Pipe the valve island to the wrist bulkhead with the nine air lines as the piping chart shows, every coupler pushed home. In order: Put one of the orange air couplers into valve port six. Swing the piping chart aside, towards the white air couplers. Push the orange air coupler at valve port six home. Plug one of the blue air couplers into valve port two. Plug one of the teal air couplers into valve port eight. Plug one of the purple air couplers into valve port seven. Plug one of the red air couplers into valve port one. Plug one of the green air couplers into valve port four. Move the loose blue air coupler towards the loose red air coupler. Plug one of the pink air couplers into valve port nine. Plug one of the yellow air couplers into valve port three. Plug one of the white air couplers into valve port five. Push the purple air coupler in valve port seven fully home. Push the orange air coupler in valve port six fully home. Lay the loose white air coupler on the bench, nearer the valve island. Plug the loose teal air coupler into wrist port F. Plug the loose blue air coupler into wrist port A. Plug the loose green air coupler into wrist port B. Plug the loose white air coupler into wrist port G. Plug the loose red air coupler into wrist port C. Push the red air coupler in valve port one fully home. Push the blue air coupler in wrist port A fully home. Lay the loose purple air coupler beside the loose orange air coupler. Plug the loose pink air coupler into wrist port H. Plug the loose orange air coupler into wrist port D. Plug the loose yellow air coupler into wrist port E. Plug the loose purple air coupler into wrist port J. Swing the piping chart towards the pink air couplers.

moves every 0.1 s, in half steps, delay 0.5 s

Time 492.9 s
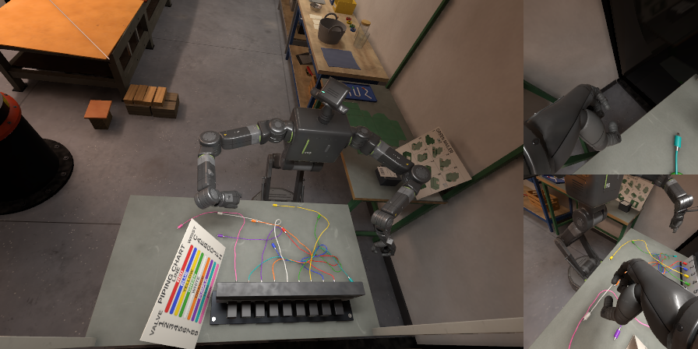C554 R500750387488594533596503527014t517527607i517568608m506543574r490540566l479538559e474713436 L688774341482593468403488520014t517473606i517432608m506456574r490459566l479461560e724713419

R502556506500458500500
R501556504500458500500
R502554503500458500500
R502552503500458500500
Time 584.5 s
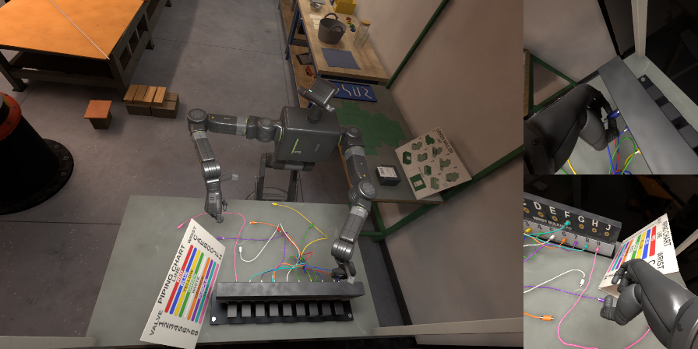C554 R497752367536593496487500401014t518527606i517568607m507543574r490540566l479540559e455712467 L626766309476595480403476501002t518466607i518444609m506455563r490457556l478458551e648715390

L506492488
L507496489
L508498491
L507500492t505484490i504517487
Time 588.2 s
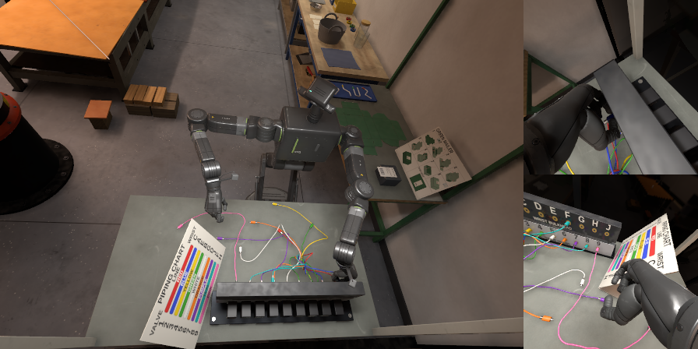C554 R497752367536593495487500401014t518527606i517568607m507543574r490540566l479540559e455712467 L627766307476595480403476501006t519469607i519442609m506455563r490457556l478458551e645714390

L496452585499522486500m500501505r500502503l500500503
L492460586499524486500r500501503l501501502
L492468573500520487500l501501502e547476511
L495480548501512492500r500499502e527476509
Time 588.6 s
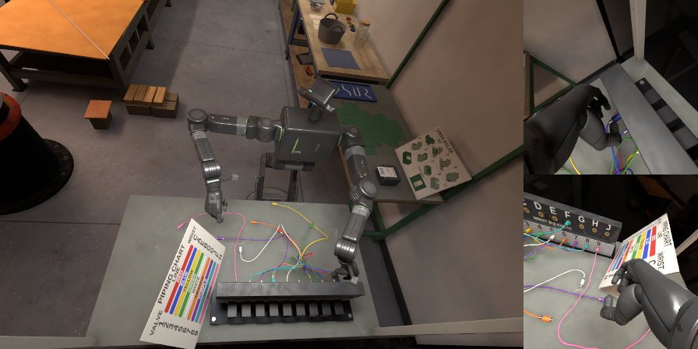C554 R497752367536593496487500401014t518527606i517568607m507543574r490540566l479540559e455712467 L627761310476595480403476502016t518475607i517433608m506455568r490459560l478460555e649713390

L499490524
L501498507502502499500
hold
L503498500
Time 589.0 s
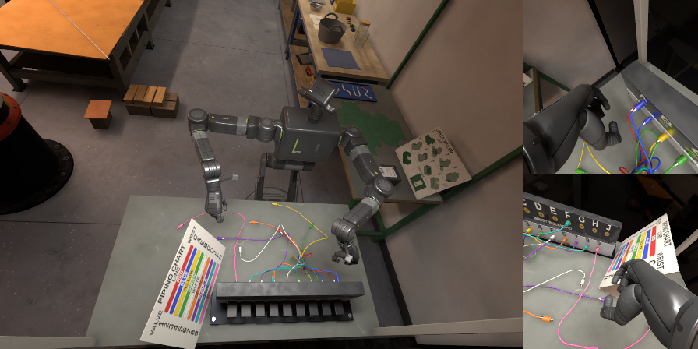C554 R497752367536593495487500401014t518527606i517568607m507543574r490540566l479540559e455712467 L627753324482597482402485515014t518474606i517432608m506457574r490461564l479461559e665710392

L503498503500504500500
L499502508500512500500
L498506514498524501500
L498510520498534501500
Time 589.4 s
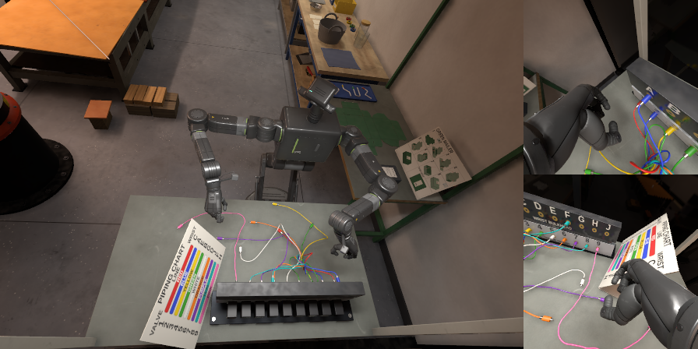C554 R497752367536593496487500401014t518527606i517568607m507543574r490540566l479540559e455712467 L626751329484597483403488519014t518473606i517432608m506457574r490460566l479461559e669707393

L498510522497540500500
L496510524497542500500
L496512524497544500500
L496512524497544500500
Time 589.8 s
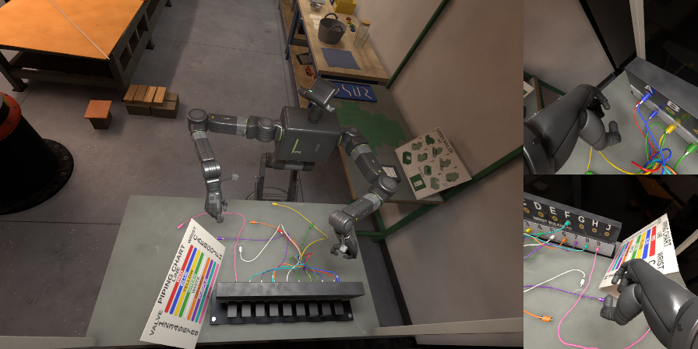C554 R497752367536593496487500401014t518527606i517568607m507543574r490540566l479540559e455712467 L626752329484597484404488524014t518473606i517432608m506457574r490460566l479461559e670707393

L495512522497542500500e541500519
L495512522498542501500
L498512522498542501500
L498512522498544501500
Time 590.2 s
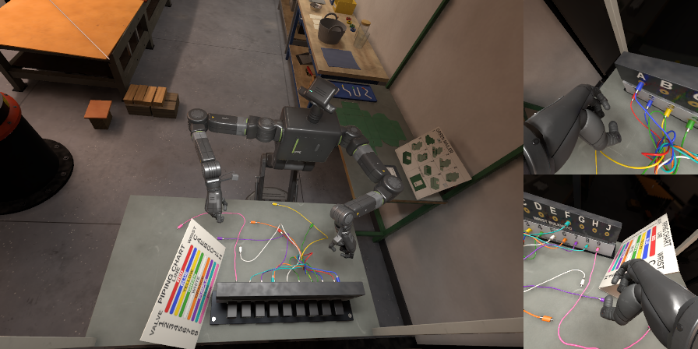C554 R497752367536593496487500401014t518527606i517568607m507543574r490540566l479540559e455712467 L625754334480597487414489549014t518473606i517432608m506457574r490460566l479461559e678708395

L495512522497544503500
L495512522497544503500
L495512522497542503500
L496512521498542501500
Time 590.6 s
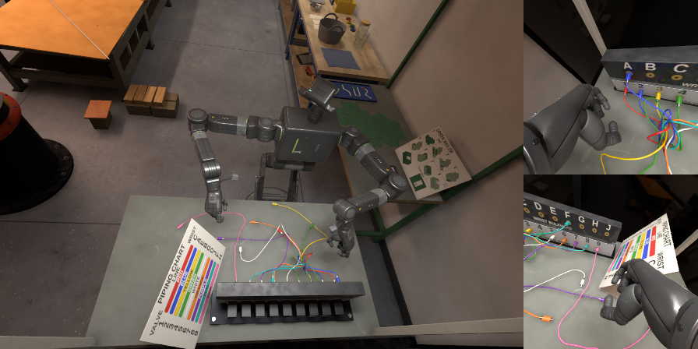C554 R497752367536593495487500401014t518527606i517568607m507543574r490540566l479540559e455712467 L623757338477597492432490572014t518473606i517432608m506457574r490460566l479461559e686709399

L495512522498542501500e530504522
L495512522498542501500
L495512522497542503500
L495512522500544503500
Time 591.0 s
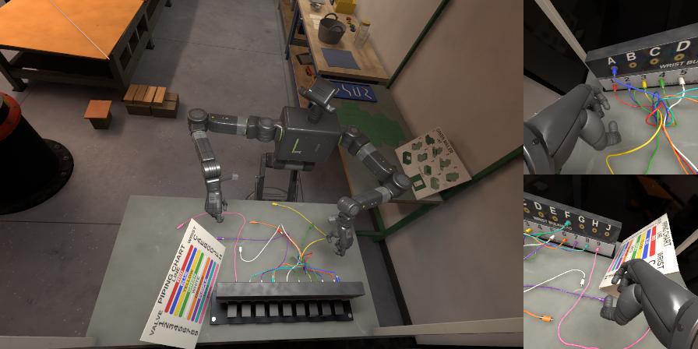C554 R497752367536593496487500401014t518527606i517568607m507543574r490540566l479540559e455712467 L622760342474597497456491589014t518473606i517432608m506457574r490460566l479461559e693712403

L496512521500544503500
L495512522500544503500
L495512522498542504500
L495512522498542504500
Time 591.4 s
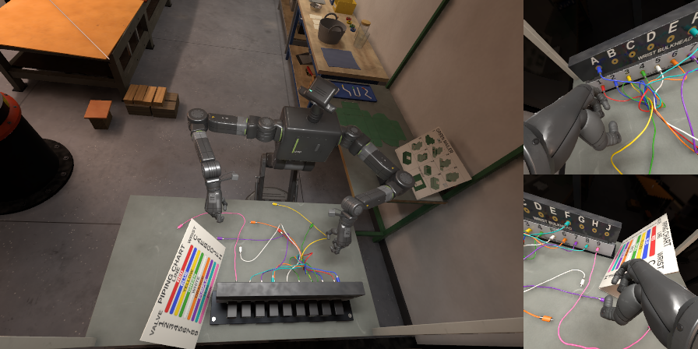C554 R497752367536593495487500401014t518527606i517568607m507543574r490540566l479540559e455711467 L620762347474596504483492598014t518473606i517432608m506457574r490460566l479461559e699713407

L495512522500542503500
L495512522500542503500e509502508
L495512522500544503500
L495514522500544503500
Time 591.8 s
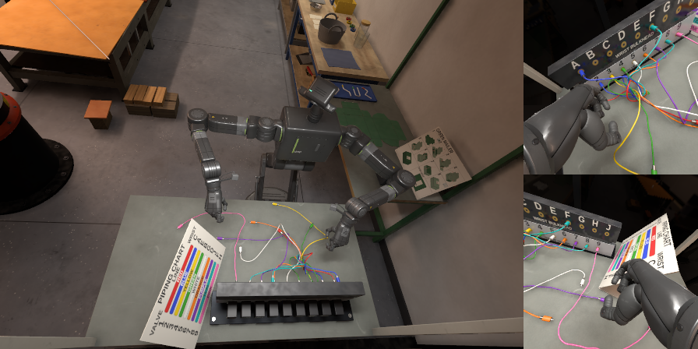C554 R497752367536593495487500401014t518527606i517568607m507543574r490540566l479540559e455711467 L619765351475596511513493599014t518473606i517432608m506457574r490460566l479461559e703715411

L495512522500542503500
L493514523500542503500
L493512521500544503500
L492514522500544503500
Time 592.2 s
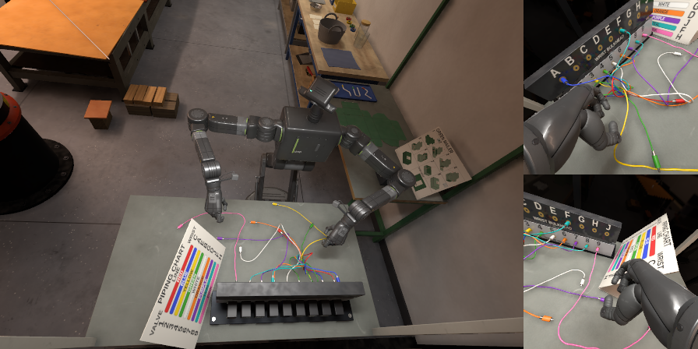C554 R497752367536593495487500401014t518527606i517568607m507543574r490540566l479540559e455711467 L617768356477596517541494591014t518473606i517432608m506457574r490460566l479461559e705717413

L495512522501544504500
L493512523503544503500
L495514522501544502500
L493514521500542503500
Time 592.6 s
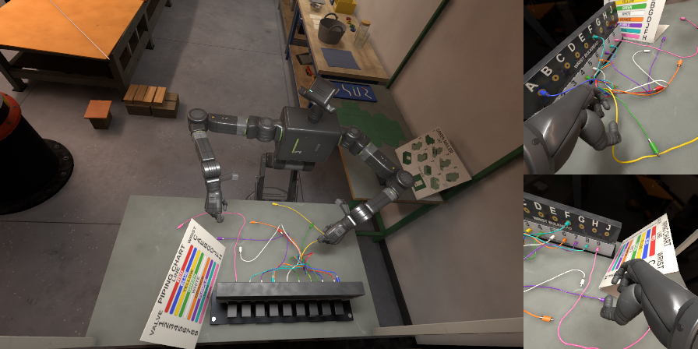C554 R497752367536593495487500401014t518527606i517568607m507543574r490540566l479540559e455712467 L616770360481595523565495575014t518473606i517432608m506457574r490460566l479461559e705719413

L495514522500542503500
L495514522501544502500e476510483
L493516521501544502500
L495516519501542502500
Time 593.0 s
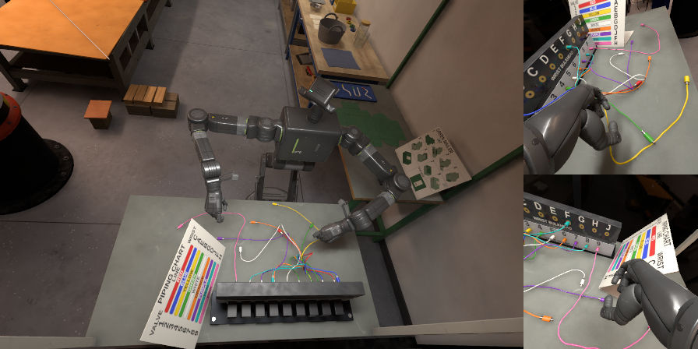C554 R497752367536593495487500401014t518527606i517568607m507543574r490540566l479540559e455712467 L614773365487595529585496553014t518473606i517432608m506457574r490460566l479461559e703723412

L493516521503542503500
L495516519503542500500
L495520519503544500500
L495520517503544500500
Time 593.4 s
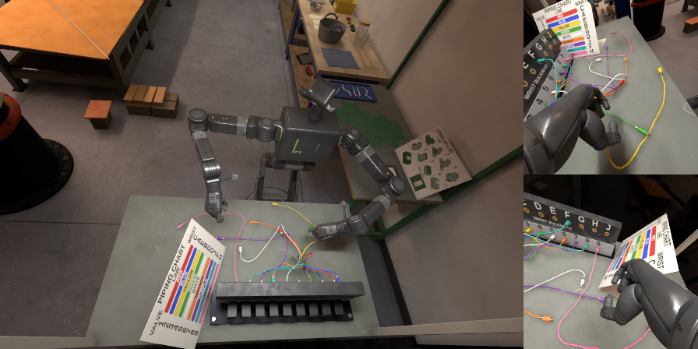C554 R497752367536593495487500401014t518527606i517568607m507543574r490540566l479540559e455712467 L613776369495595532597497526014t518473606i517432608m506457574r490460566l479461559e699727409

L494522515503544503500
L497526512501542502500e457506478
L498530510503542500500
L499532506503542500500
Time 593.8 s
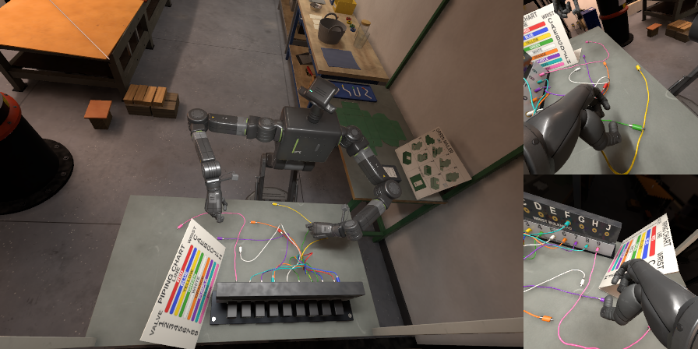C554 R497752367536593495487500401014t518527606i517568607m507543574r490540566l479540559e455712467 L612780373503594533600498497014t518473606i517432608m506457574r490460566l479461559e693730405

L500534503503540500500
L501530502500534500500
L501520502500524500500
L501508502500512500500
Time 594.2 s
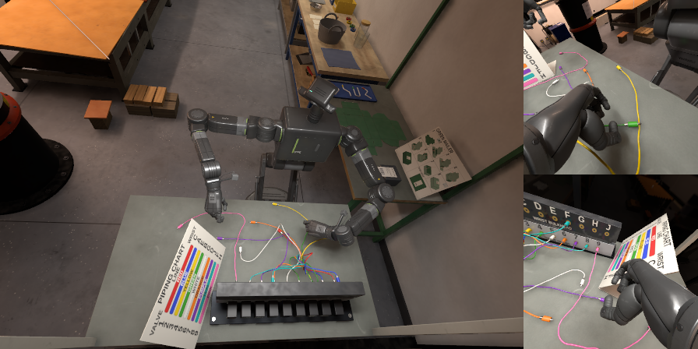C554 R497752367536593495487500401014t518527606i517568607m507543574r490540566l479540559e455712467 L611785375512594532595499468014t518473606i517432608m506457574r490460566l479461559e684732401

hold
hold
L510510512500504500500
L517522525499506498500
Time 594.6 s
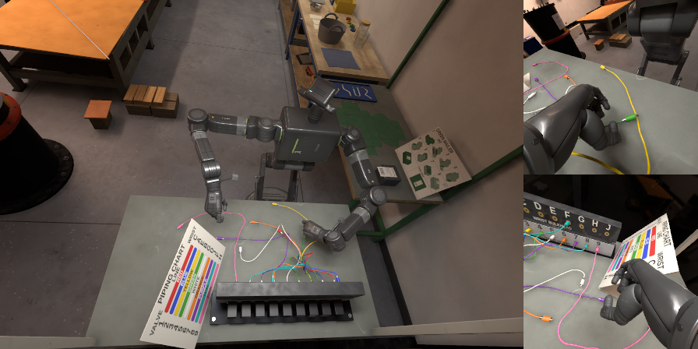C554 R497752367536593496487500401014t518527606i517568607m507543574r490540566l479540559e455712467 L611791375519593530584500445014t518473606i517432608m506457574r490460566l479461559e675735398

L525534534499508498500
L525536534500508500500
L517536525
L510532512500502500500
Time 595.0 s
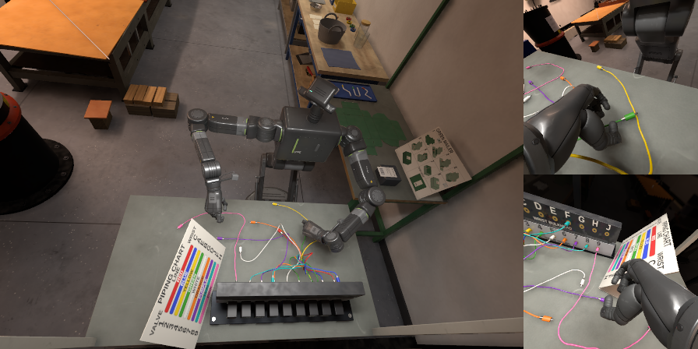C554 R497752367536593495487500401014t518527606i517568607m507543574r490540566l479540559e455712467 L611792375520593530582500442014t518473606i517432608m506457574r490460566l479461559e673735397

L504524505
L501518502
hold
hold
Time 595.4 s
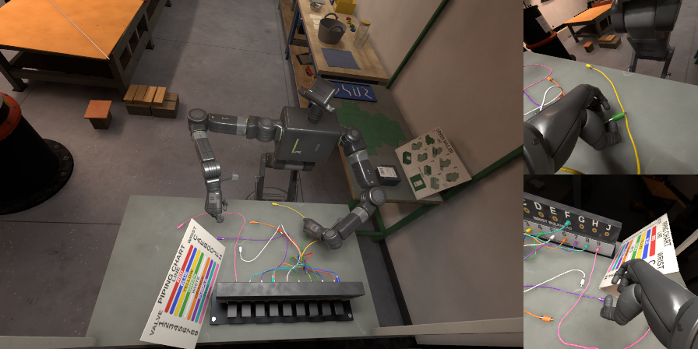C554 R497752367536593495487500401014t518527606i517568607m507543574r490540566l479540559e455712467 L616799381522593528579500438014t518473606i517432608m506457574r490460566l479461559e677738400

hold
hold
L501500502
L501502502
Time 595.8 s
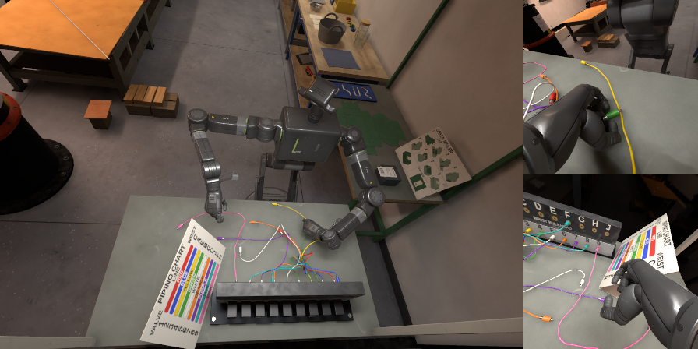C554 R497752367536593495487500401014t518527606i517568607m507543574r490540566l479540559e455712467 L616803382523593528578500438014t518473606i517432608m506457574r490460566l479461559e677741401

hold
L503502500
L503504500t499500500
L501498502
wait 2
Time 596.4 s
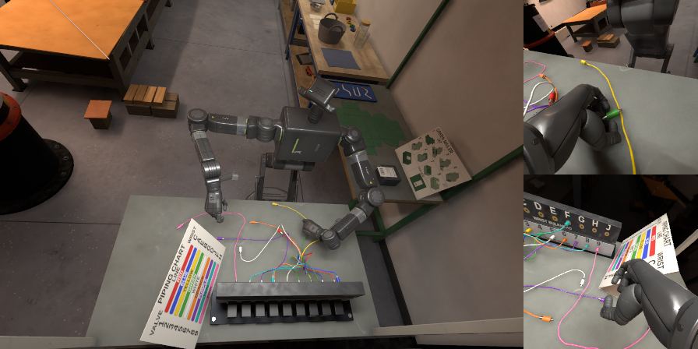C554 R497752367536593495487500401014t518527606i517568607m507543574r490540566l479540559e455712467 L616804382523593528578500438014t518473606i517433607m506457574r490460566l479461559e677741401

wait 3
Lt500499500i500501500
L503500500t501495500i501505500
hold
Li500505500
L501500502i500505500
Li500505500
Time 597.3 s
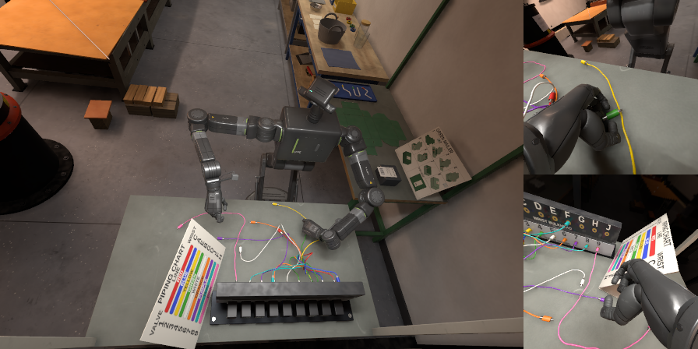C554 R497752367536593495487500401014t518527606i517568607m507543574r490540566l479540559e455712467 L616804382523593528578500438014t517473606i517432607m506457574r490460566l479461559e677741401

Lt500498500i501505500
Lt499497500i500505500
Lt500497499i501503499
Lt501491495i502508495m500500497r500500498l500500498
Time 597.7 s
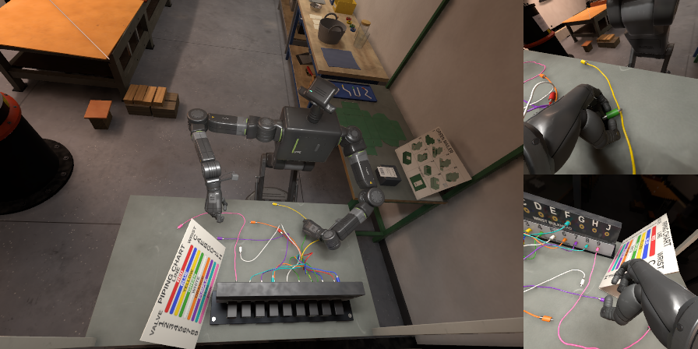C554 R497752367536593495487500401014t518527606i517568607m507543574r490540566l479540559e455712467 L616804382523593528578500438006t518469606i518438608m506457574r490460566l479461559e677741401

Lt502486492i503513491r500500497
L503496500t501488494i502511493m500500497l501500497
L501490502t501494498i501506497m500500497r500500497
L501482502t500496498i500505497m500500497r500500497l501499497
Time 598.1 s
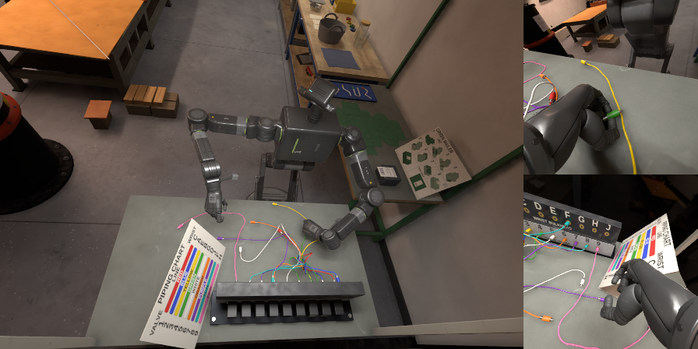C554 R497752367536593495487500401014t518527606i517568607m507543574r490540566l479540559e455712467 L616804382523593528578500438003t518468607i518442608m506457574r490460566l479461559e677741401

L501474502m500500497
L503464500i501505497m500500497r499500497l500500498
L501458502m500500497l500500498
L501466502m500500497r500499497l500500498
